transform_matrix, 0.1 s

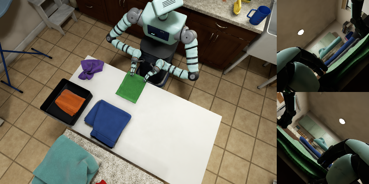R 463 -64 805, 74 19 -64, 63 13 76, 32, tips 13 16 104, 18 61 105, 4 61 105. L 464 59 805, 74 -19 -64, -63 12 -77, 34, tips 13 -15 104, 17 -63 106, 4 -62 105. Base. Camera 1026 261 2014, -34 -16 -93, -45 89 1
right matrix: -0.228 0.632 0.740 0.463 0.973 0.125 0.193 -0.064 0.030 0.765 -0.644 0.805; gripper: 0.032; thumb: 0.013 0.016 0.104; index: 0.018 0.061 0.105; middle: 0.004 0.061 0.105
left matrix: -0.225 -0.628 0.745 0.464 -0.974 0.121 -0.191 0.059 0.030 -0.768 -0.639 0.805; gripper: 0.034; thumb: 0.013 -0.015 0.104; index: 0.017 -0.063 0.106; middle: 0.004 -0.062 0.105
base: 0.000 0.000 0.000

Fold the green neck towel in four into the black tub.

right matrix: -0.228 0.632 0.740 0.462 0.973 0.125 0.194 -0.063 0.030 0.765 -0.644 0.809; gripper: 0.026; thumb: 0.013 0.020 0.104; index: 0.018 0.057 0.105; middle: 0.003 0.056 0.105
left matrix: -0.225 -0.629 0.745 0.463 -0.974 0.121 -0.192 0.058 0.030 -0.768 -0.639 0.808; gripper: 0.026; thumb: 0.013 -0.019 0.104; index: 0.017 -0.057 0.106; middle: 0.004 -0.056 0.105
